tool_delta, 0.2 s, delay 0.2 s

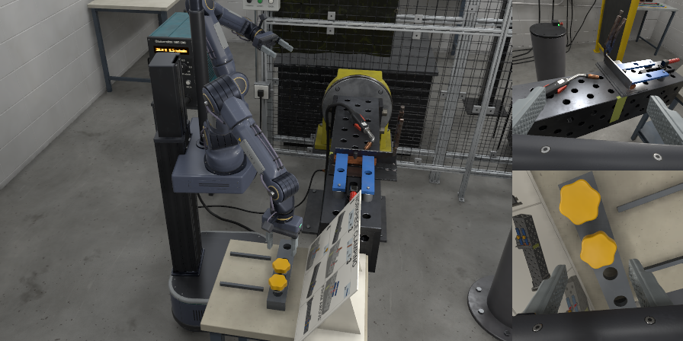R 60 1020 1123, 0 100 0, -90 0 43, 66. L 97 750 2054, 73 30 -61, -63 -6 -78, 110. Base. Camera 1177, -1 55 83, 100 2 0

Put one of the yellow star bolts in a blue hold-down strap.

R499500558500500501500 L500500500 B500500500
